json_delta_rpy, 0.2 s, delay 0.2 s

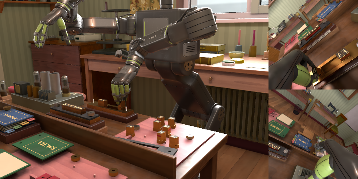R 562 -104 289, 0 0 -100, 100 0 0, 96, tips 15 -12 123, 21 106 124, 4 106 125, -13 107 122, -28 104 102. L 415 111 66, 1 1 -100, -99 -13 -1, 7, tips 15 -31 124, 15 -63 126, 7 -44 68, -10 -40 59, -21 -40 54. Base. Camera 1055 902 375, -65 -72 -25, -74 67 -3

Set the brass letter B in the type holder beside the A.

{"left": {"position": {"x": 4.4, "y": -24.9, "z": 6.1}, "rotation": {"roll": 0.0, "pitch": 0.0, "yaw": 0.8}, "grip": 0.00, "index": {"index_x": 0.1, "index_y": 1.1, "index_z": -0.9}, "middle": {"middle_x": 0.1, "middle_y": -0.1, "middle_z": -2.4}, "ring": {"ring_x": 0.0, "ring_y": -0.7, "ring_z": -1.4}, "little": {"little_x": -0.2, "little_y": -0.4, "little_z": -1.1}}}
